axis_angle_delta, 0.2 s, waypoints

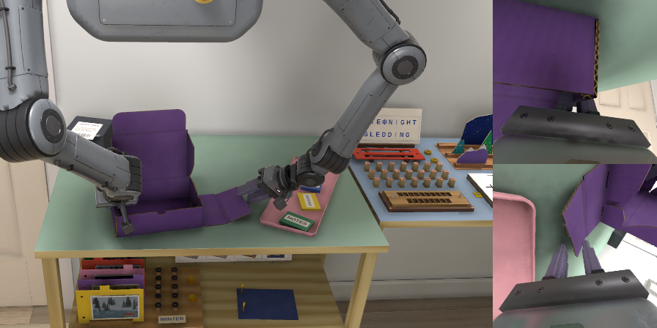R 210 -250 34, 47 64 -61, -7 72 69, 30. L 194 103 43, 70 8 -71, -9 100 3, 13. Base. Camera -1019 105 870, 83 -23 -50, -22 -97 8

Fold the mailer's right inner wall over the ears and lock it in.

right position: -0.5 2.6 -0.1; rotation: 0.84 0.44 -0.30 0.1; gripper: 0.8
left position: 0.0 0.1 0.0; rotation: 1.00 0.06 0.04 0.3; gripper: 1.1
base: 0.0 0.0 0.0
